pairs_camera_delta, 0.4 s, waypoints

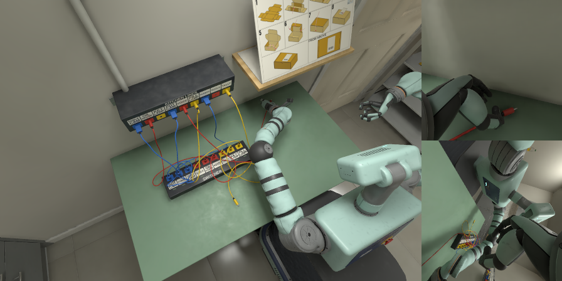R 605 -117 868, -82 5 57, -25 86 -44, 13, tips 15 22 90, 14 58 91, 5 37 63. L 322 -210 1168, 38 -27 89, 88 41 -25, 13, tips 14 -21 90, 14 -57 92, 6 -36 62. Base. Camera 1806, -3 -47 -88

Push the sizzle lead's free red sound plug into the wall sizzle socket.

R: position x=+0 y=+0 z=+0 grip=+1 thumb thumb_x=+0 thumb_y=-1 thumb_z=+0 index index_x=+0 index_y=+0 index_z=+0 middle middle_x=+0 middle_y=+0 middle_z=+0 | L: position x=+20 y=-13 z=+60 rotation rx=+0.3 ry=-0.9 rz=-1.7 grip=+1 thumb thumb_x=+0 thumb_y=+1 thumb_z=+0 index index_x=+0 index_y=+0 index_z=+0 middle middle_x=+0 middle_y=+0 middle_z=-1 | base forward=+0 left=+0 turn_left=+0.0
